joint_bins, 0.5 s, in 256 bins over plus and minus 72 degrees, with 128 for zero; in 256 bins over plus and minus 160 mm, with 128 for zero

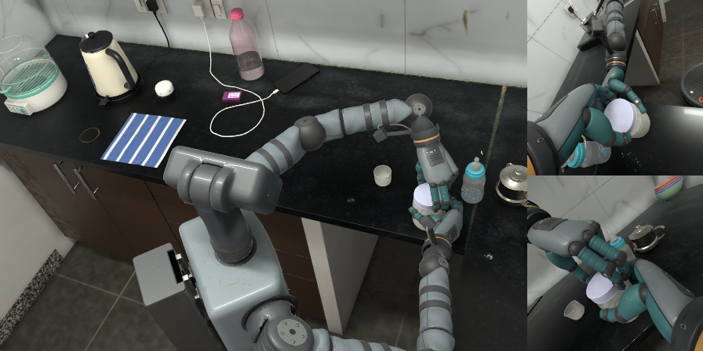R joints 61 26 -84 84 13 -10 130, 536 106 924, 1 94 -34, 100 -1 0, 70, tips 17 4 125, 21 89 125, 3 89 125, -13 89 122, -28 85 110. L joints 87 25 -80 47 118 -84 -76, 538 104 961, 1 0 -100, 11 99 0, 65, tips 19 -4 125, 23 -85 125, 5 -84 126, -10 -43 56, -22 -42 51. Torso joints 711. Camera 52 -622 2060, 10 67 -74, 92 -35 -19

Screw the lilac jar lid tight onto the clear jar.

128 128 128 128 128 128 128 146 128 129 127 128 127 127 128 127 128 128 127 128 128 128 128 129 120 129 113 128 118 114 133 126 128 128 128 128 128 129 128 127 128 128 128 128 128 128 128
